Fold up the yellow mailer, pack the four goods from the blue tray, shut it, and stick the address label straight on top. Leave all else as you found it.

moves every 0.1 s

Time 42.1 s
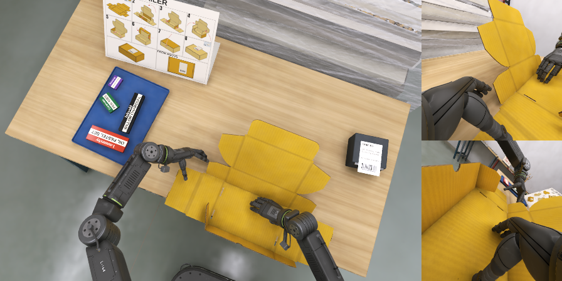C574 R549839282499600501416499555081t513491602i518589604m504596604r489590602l476588586e599799203 L489832323545574450426500433081t513510603i518411604m503410605r489410602l477412585e422786264

Rm499491502 L520503476500500501500e489501493
Rm499490502 L507491463500495501500
Rm499489502 L505484457500489501500
Rm499488503 L512484454500483500500
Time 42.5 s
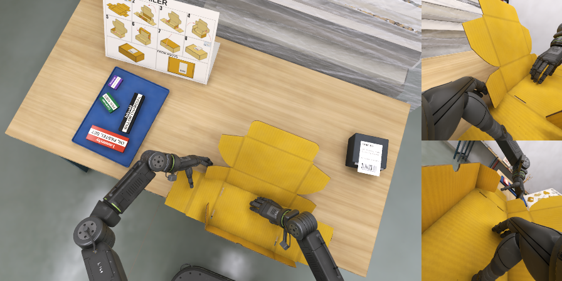C574 R548839283499600501416498555081t512490602i518589604m504595604r489590602l476588586e599799203 L493831314546575452428499430081t513510603i517411604m503410605r489410602l477412585e415785260

Rt502504501m499488503 L523487457500479500500
Rm499487503 L530490462500477499500
Rm499486503 L534494467500479499500
Rm500485503 L536497470500482498500
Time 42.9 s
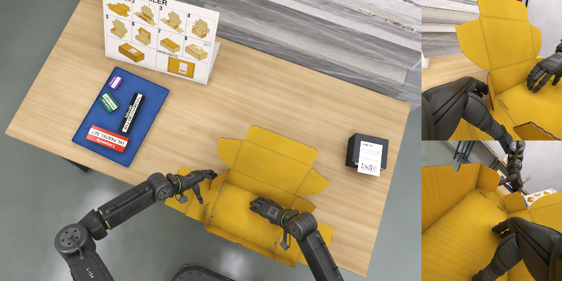C574 R548839282499600502416498555081t512490602i518589604m503595604r489590602l476588586e598799203 L501829302555576465447499415081t513510603i517411604m503410605r489410602l477412585e405780255

Rm500484503 L536502474500486498500
Rm500483503 L535506476499490498500i502501500
Rm499482503 L533509478500492499500
Rm499481503 L531510480500493500500
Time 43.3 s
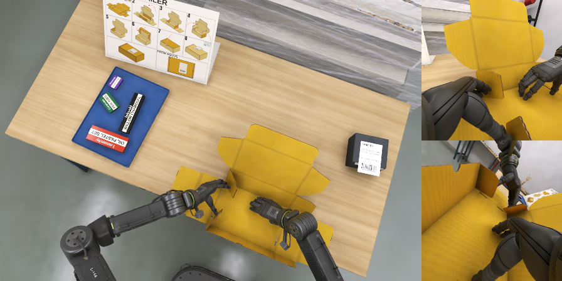C574 R548839283499600502416498555081t513490602i518589604m503593604r489590602l476588586e598799203 L512830294561574472459500409081t513510603i518411604m503410605r489410602l477412585e408787254

Rm499481503 L523508486500495500500i501500500
L514505492i501501501
Rm500482502
Li500501500
